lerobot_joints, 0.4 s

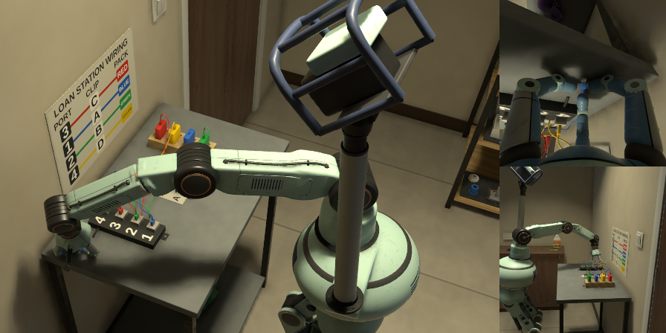R joints -26 70 42 -25 66 45, 632 230 3, 12 -32 -94, 98 -12 16, 17, tips 0 -18 132, 14 10 132, -13 7 131. Torso joints 290. Base. Camera -125 1119 1435, 22 -68 -70, -93 -36 5
{"j1.pos": -26.2, "j2.pos": 70.0, "j3.pos": 41.9, "j4.pos": -25.0, "j5.pos": 66.0, "j6.pos": 45.5, "grip.pos": 12, "thumb_x.pos": 0.0, "thumb_y.pos": -18.0, "thumb_z.pos": 131.9, "index_x.pos": 14.3, "index_y.pos": 9.5, "index_z.pos": 132.1, "middle_x.pos": -12.7, "middle_y.pos": 7.1, "middle_z.pos": 131.1, "t1.pos": 289.8, "forward.pos": 0.0, "left.pos": 0.0, "turn_left.pos": 0.0}

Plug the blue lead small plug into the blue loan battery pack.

{"j1.pos": -26.3, "j2.pos": 67.8, "j3.pos": 43.1, "j4.pos": -24.8, "j5.pos": 67.0, "j6.pos": 45.1, "grip.pos": 14, "thumb_x.pos": 0.0, "thumb_y.pos": -17.7, "thumb_z.pos": 132.0, "index_x.pos": 15.2, "index_y.pos": 9.0, "index_z.pos": 132.3, "middle_x.pos": -14.7, "middle_y.pos": 8.1, "middle_z.pos": 132.1, "t1.pos": 289.8, "forward.pos": 0.0, "left.pos": -0.1, "turn_left.pos": 0.0}
